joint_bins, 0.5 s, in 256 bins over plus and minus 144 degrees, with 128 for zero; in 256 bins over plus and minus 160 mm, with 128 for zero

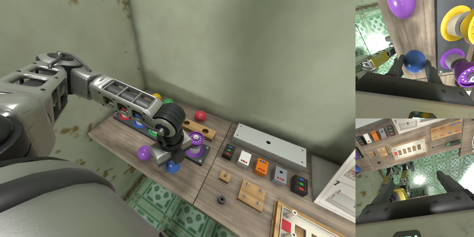R joints 13 124 20 122 -43 97 -143, 265 -305 1211, 0 0 -100, 0 -100 0, 110. L joints 73 56 -100 134 -114 80 -32, 286 182 874, 0 0 -100, 92 -38 1, 53. Torso joints 442. Base. Head 33 46. Camera 108 44 1317, 58 38 -72, 55 -84 0

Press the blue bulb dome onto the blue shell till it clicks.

128 128 128 128 128 128 128 255 135 143 134 125 140 131 108 110 128 128 128 128 128 128
